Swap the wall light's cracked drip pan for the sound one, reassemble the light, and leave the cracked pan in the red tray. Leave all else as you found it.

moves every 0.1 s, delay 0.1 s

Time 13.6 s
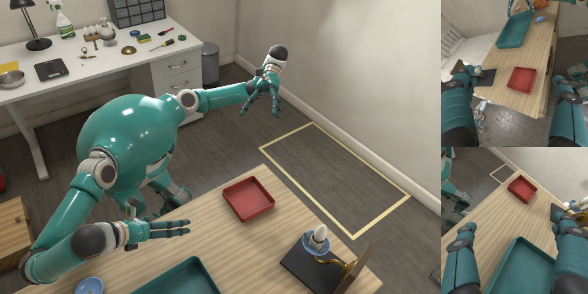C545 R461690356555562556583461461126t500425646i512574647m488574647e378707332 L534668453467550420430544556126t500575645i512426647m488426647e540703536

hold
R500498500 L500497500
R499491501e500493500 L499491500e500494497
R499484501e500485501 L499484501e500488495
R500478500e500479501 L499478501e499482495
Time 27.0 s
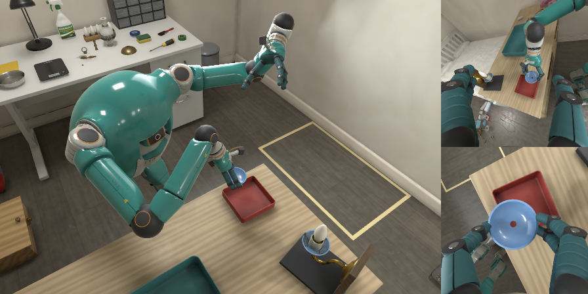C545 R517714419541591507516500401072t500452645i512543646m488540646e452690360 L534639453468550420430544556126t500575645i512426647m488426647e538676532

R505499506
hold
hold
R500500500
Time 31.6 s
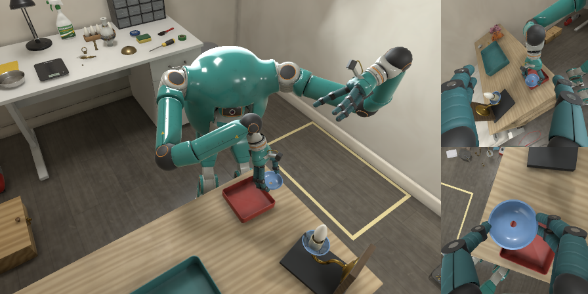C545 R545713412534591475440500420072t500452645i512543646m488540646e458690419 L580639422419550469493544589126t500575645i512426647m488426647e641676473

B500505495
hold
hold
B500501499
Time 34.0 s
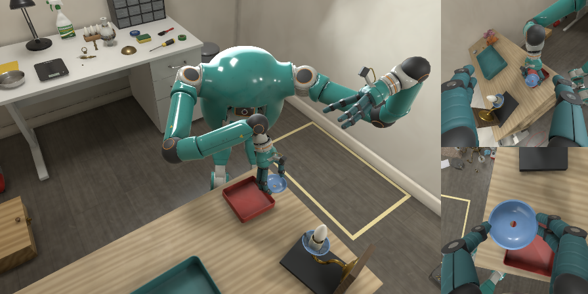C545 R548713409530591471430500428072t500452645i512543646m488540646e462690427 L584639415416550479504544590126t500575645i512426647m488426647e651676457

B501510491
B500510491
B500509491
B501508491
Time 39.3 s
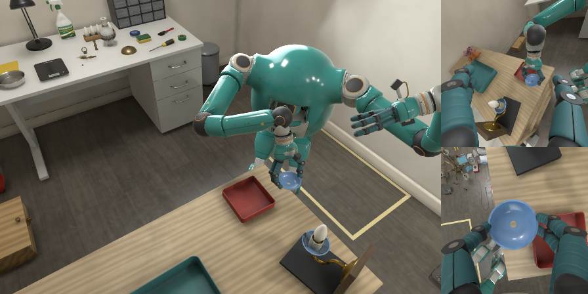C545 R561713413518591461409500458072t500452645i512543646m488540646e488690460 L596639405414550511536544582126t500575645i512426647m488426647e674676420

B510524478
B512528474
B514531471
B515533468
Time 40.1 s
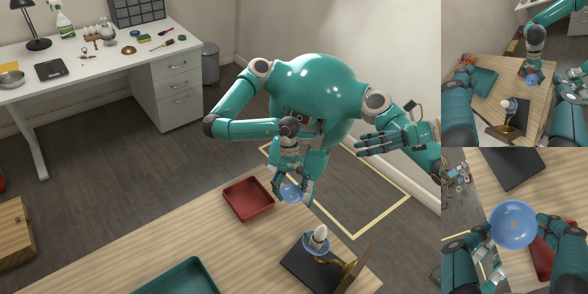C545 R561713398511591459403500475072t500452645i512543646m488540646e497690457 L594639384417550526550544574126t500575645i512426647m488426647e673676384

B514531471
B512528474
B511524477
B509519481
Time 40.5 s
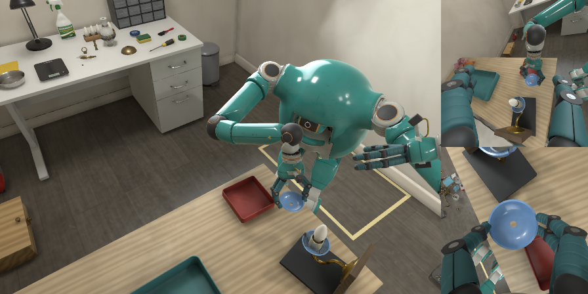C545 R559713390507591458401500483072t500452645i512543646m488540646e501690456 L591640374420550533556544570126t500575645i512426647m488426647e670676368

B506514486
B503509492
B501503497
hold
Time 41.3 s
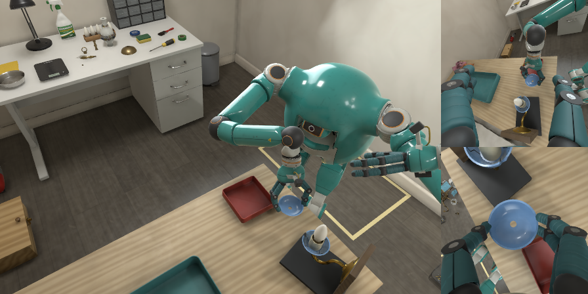C545 R558713387506591458401500487072t500452645i512543646m488540646e502690455 L590639370421550536559544568126t500575645i512426647m488426647e669676363

R500519498 L493515494497496488500t500488500i500512500m500512500
R500529497 L491518493496495485500t500488500i500512500m500512500
R501535496 L491519493496495485500t500490500i500511500m500511500
R502536497 L492519492496495484500t500493500i500511500m500511500e496483500
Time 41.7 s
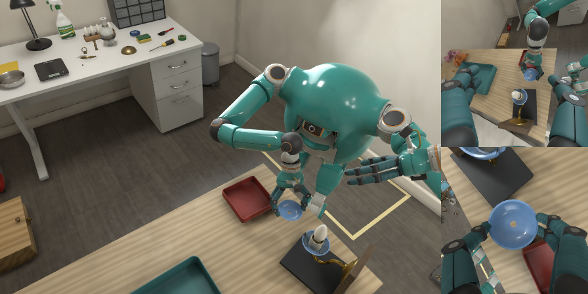C545 R558723386505591458401500487072t500452645i512543646m488540646e503697457 L587646367429564529562536570108t500564646i512438647m488438647e666670362

R501532498 L492519492496495484500t500494500i500511500m500511500e498479501
R500525499 L492519493495495485500t500495500i500511500m500511500e496479501
R500519500 L491520493495495485500t500494500i500511500m500511500e491482500
R500514500 L491520492496495484500t500493500i500511500m500511500e488483500
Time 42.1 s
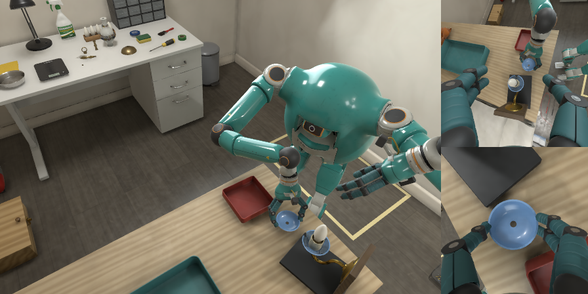C545 R559736385505591458401500487072t500452645i512543646m488540646e503703459 L583655364445581520564526572088t500556646i512451647m488451647e664662362

R500509501 L491519492496495484500t500492500i500511500m500511500e486484500
R500504500e500499502 L491518493496495485500t500491500i500511500m500511500e485484501
Re499501500 L490521493496495485500t500491500i500505500m500505500e483486501
L490520492495494485500t500491500i500505500m500505500e480488501
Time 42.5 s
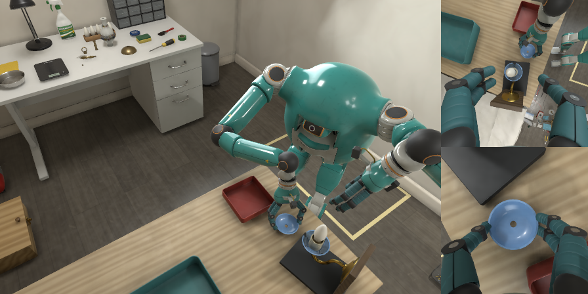C545 R559740385505591458401500487072t500452645i512543646m488540646e503704460 L580664360465593512564514576066t500547646i512463647m488463647e657655363

L490519492495495485500t500491500e478488502
L491520492496495485500t500499499e479487503
L491520493496495485500t500490498i500510498m500510498e478487504
L492515494496496487500t500498500i500501500m500501500e478489504
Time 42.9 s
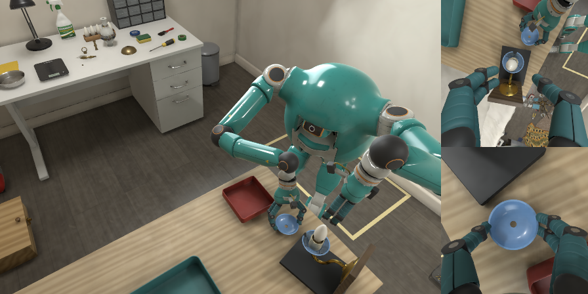C545 R559740385505591458401499487072t500452645i512543646m488540646e503704460 L576674356487599504559505580055t500539646i512467647m488467647e647650364

L494513495497497490500t500489499i500507499m500507499e484490504
L497508497498498495500t500500501i500496501m500496501
L499502499
L500501500500500500500
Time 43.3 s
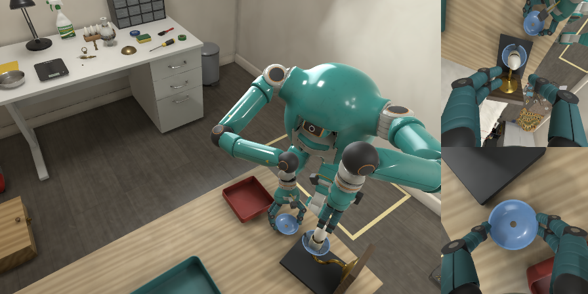C545 R559740385505591458401499487072t500452645i512543646m488540646e503704460 L574678355500600500557500582044t500532645i512470647m488470647e643647365

Lt500501500i500498500m500498500
Rt500508500i500495500m500493499 L499501500
Rt500503500i500498500m500498500 L499509501e503499500
Rt500499500i500501500m500501500 L498519502e504501499
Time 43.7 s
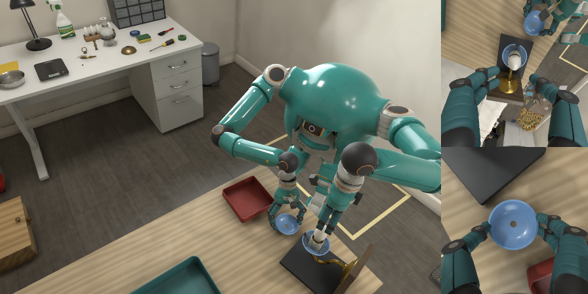C545 R559740385505591458401500487073t500452645i512543646m488540646e503704460 L574680355500600500557500582049t500534646i512467647m488467647e643647365

Rt500498500i500502500m500502500 L498528501e506505498
Rt500497500i500504500m500503500 L499533500e505512496
Rt500496500i500505500m500505500 L501531500501500500500e505513496
R500499500t500488500i500512500m500518500 L500524500e503510497
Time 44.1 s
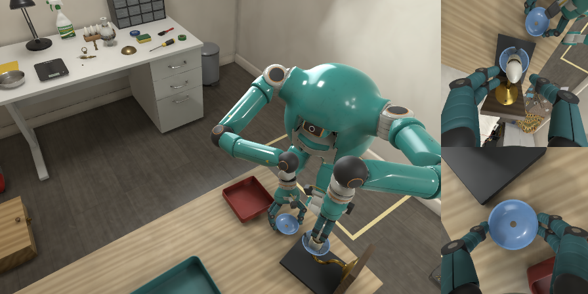C545 R559740386505591458401500487079t500448645i512547646m488542646e503704460 L573693355500600500557500582049t500534646i512467647m488467647e646651364

R499491500i500512500m500523500 L500518500500500500500
R499481500t500494500m500517500 L500512500
R500472502m500505500 L500506500
R500465506m500498500
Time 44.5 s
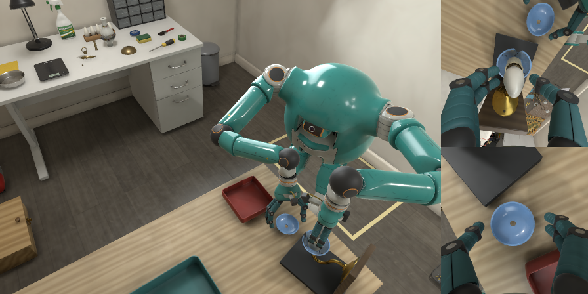C545 R559732386505591458401500487104t500439645i512558647m488562646e503701458 L573699355500600500557500582049t500534646i512467647m488467647e646654363

R498461513e493479498 L500500500
R497461519e491478501
R497465523e491482503
R497470524e491485504
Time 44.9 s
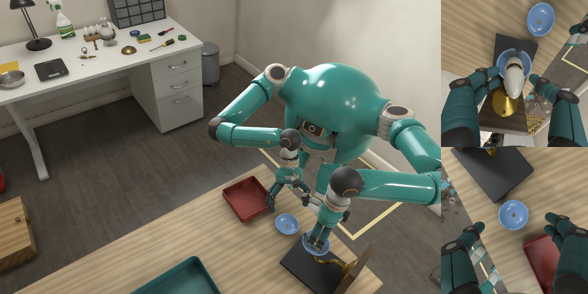C545 R558715394506590458401500487102t500440645i512558646m488560646e499692459 L573699355500600500557500582049t500534646i512467647m488467647e647653363

R497476520e492486503
R498482515e493484503
R499491508e495489503
hold
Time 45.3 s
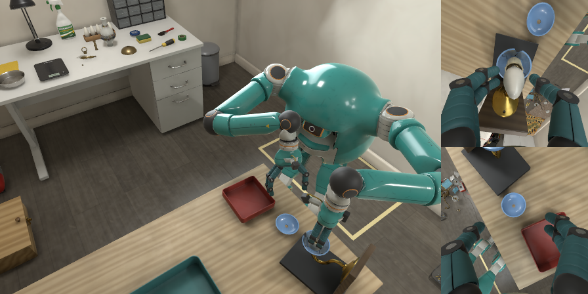C545 R557707400505590457401500487102t500440645i512558646m488560646e496686460 L573699355500600500557500582049t500534646i512467647m488467647e647653363

hold
hold
Lt500495500i500505500m500505500
hold
Lt500495500i500505500m500505500
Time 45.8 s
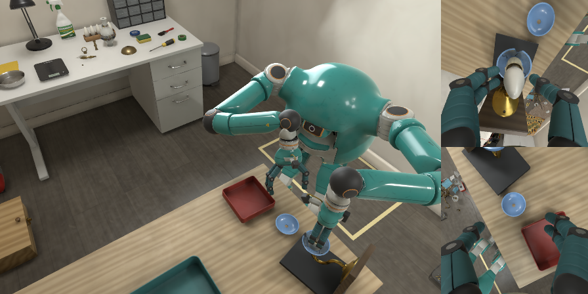C545 R557707400506591458401500487102t500440645i512558646m488560646e496686460 L573699355500600500557500582045t500532646i512469647m488469647e647653363

Lt500494500i500506500m500506500
Lt500494500i500506500m500506500
Lt500494500i500506500m500506500
Lt500494500i500506500m500506500
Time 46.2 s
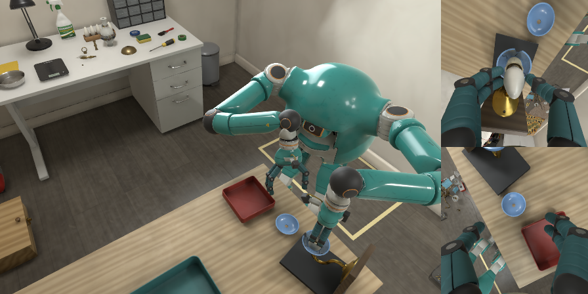C545 R557707400506591458401500487102t500440645i512558646m488560646e496686460 L573699355500600500557500582032t500525646i512476647m488476647e647653363

Lt500499500i500506500m500506500
Li500502500m500501500
Lt500492497i500505498m500505498
Lt500485495i500508497m500509497
Lt500481493i500512495m500513495
L500500500500497500500i500512496
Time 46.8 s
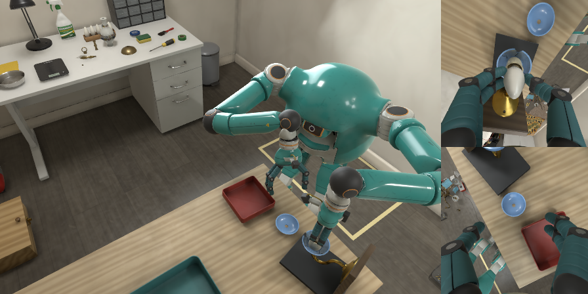C545 R557707400506591458401500487102t500440645i512558646m488560646e496686460 L573699355500600500557500582026t500522645i512480647m488479647e647654363

L500499500500478500500
L500499500500458500500i500512496
L500499500500450500500
L500499500500449500500
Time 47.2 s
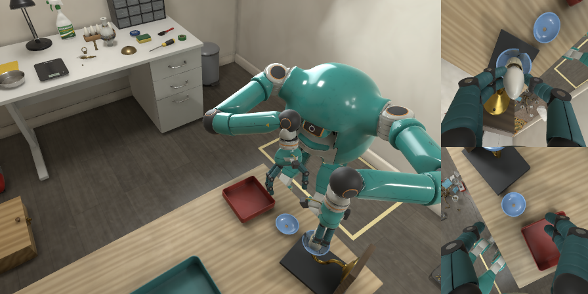C545 R557707400506591458401500487102t500440645i512558646m488560646e496686460 L573699355500600501518499598025t500522645i512480646m488480646e647653363

L500499500499448500500
L500499500499449500500e501492502
L500499500500449500500
L501499500500448500500
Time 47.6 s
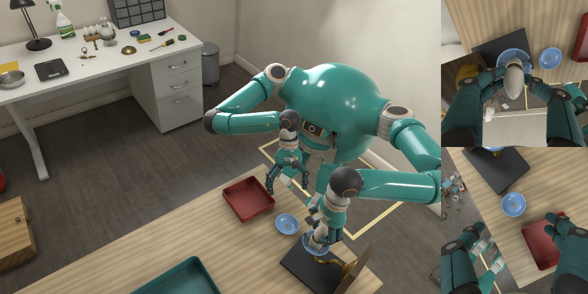C545 R557707400506591458401500487102t500440645i512558646m488560646e496686460 L573699355500600500443500582025t500522645i512480646m488479646e647651363

L501499500500448500500
L501499500499448500500
L501499500499449500500
L501499501500449500500e501493502
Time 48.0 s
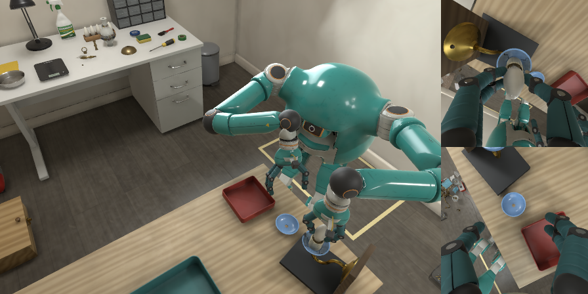C545 R557707400506591458401500487102t500440645i512558646m488560646e496686460 L573699355500600500402500518025t500522645i512480646m488480646e647650364

L501499501500448500500
L501499501500448500500
L501499501500449500500
L501499501500449500500
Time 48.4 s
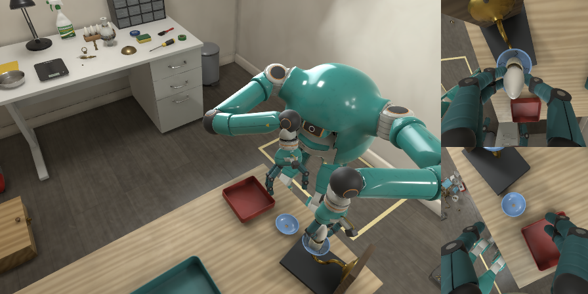C545 R557707400506591458401500487102t500440645i512558646m488560646e496686460 L573699355500600500418500443025t500522645i512480646m488480646e647648364

L500499501499448500500e501494502
L500499501499448500500
L500499501500449500500
L500499501500448500500e499494502
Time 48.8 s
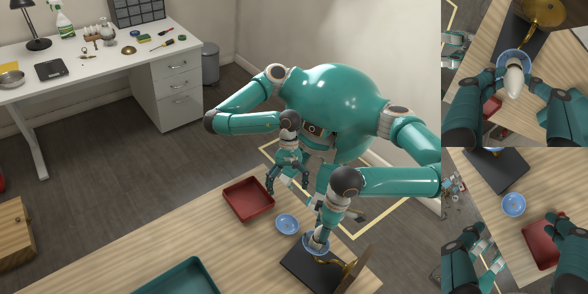C545 R557707400506591458401500487102t500440645i512558646m488560646e496686460 L573699355500600499482499402025t500522645i512480646m488480646e647646365

L500499501500448500500
L500498501500449501500
L500498501500449501500
L499499501500448500500e499492503
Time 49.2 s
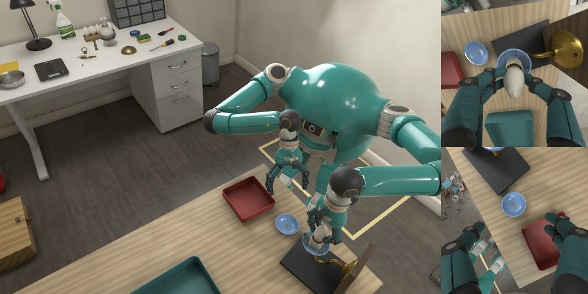C545 R557707400506591458401500487102t500440645i512558646m488560646e496686460 L573699355500600500557500418025t500522645i512480646m488480646e648644366

L499499501499448500500
L499498501499452500500
L499498500500470500500
hold
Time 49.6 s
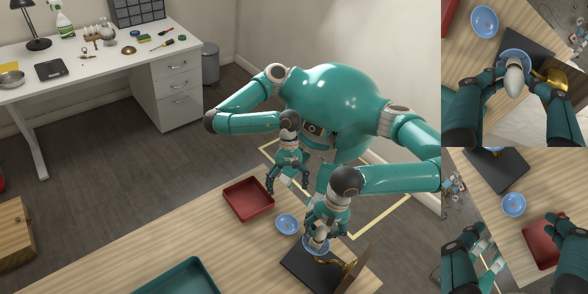C545 R557707400506591458401500487102t500440645i512558646m488560646e496686460 L573699355501600500597499476025t500522645i512480646m488480646e647641367

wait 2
Lt500491497i500506498m500506498
Lt500499500i500501500m500501500
Lt500501500i500498500m500498500
Lt500502500i500497500m500497500
